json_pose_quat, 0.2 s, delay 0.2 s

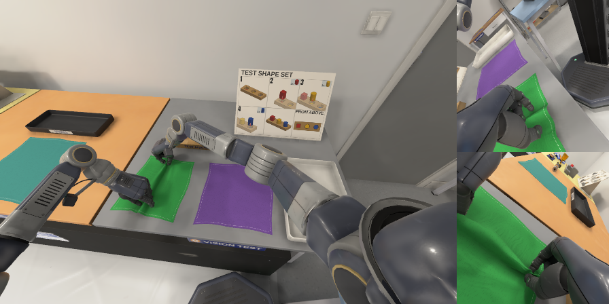R 625 94 14, -1 -1 -100, 42 91 -1, 0, tips 16 41 123, 17 54 124, 6 45 63, -10 43 56, -22 42 51. L 459 189 16, 0 1 -100, 42 91 1, 12, tips 15 -36 124, 15 -81 125, 6 -44 75, -10 -40 66, -21 -39 60. Base. Camera 110 -21 588, 64 -19 -74, -29 -96 0
{"right": {"position": [0.625, 0.094, 0.014], "rotation": [0.004, -0.215, -0.977, 0.006], "gripper": 0.000, "thumb": [0.016, 0.041, 0.123], "index": [0.017, 0.054, 0.124], "middle": [0.006, 0.045, 0.063], "ring": [-0.010, 0.043, 0.056], "little": [-0.022, 0.042, 0.051]}, "left": {"position": [0.459, 0.189, 0.016], "rotation": [0.001, -0.213, -0.977, -0.004], "gripper": 0.012, "thumb": [0.015, -0.036, 0.124], "index": [0.015, -0.081, 0.125], "middle": [0.006, -0.044, 0.075], "ring": [-0.010, -0.040, 0.066], "little": [-0.021, -0.039, 0.060]}, "base": [0.000, 0.000, 0.000]}

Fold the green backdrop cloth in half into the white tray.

{"right": {"thumb": [0.017, 0.056, 0.116], "index": [0.019, 0.038, 0.117], "ring": [-0.010, 0.042, 0.057]}, "left": {"gripper": 0.005, "thumb": [0.015, -0.038, 0.124], "index": [0.015, -0.074, 0.125], "middle": [0.006, -0.044, 0.074], "ring": [-0.011, -0.040, 0.066]}}
